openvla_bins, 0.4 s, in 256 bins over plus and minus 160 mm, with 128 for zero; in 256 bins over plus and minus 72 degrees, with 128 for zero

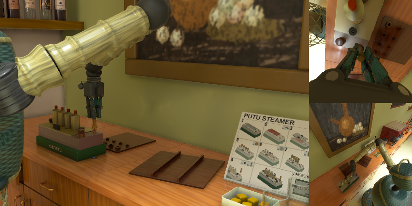R -276 51 1565, -1 98 18, 68 -12 73, 17. Base. Camera 536, 1 -98 -19

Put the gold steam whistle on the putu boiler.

128 137 129 128 128 128 26 128 128 128
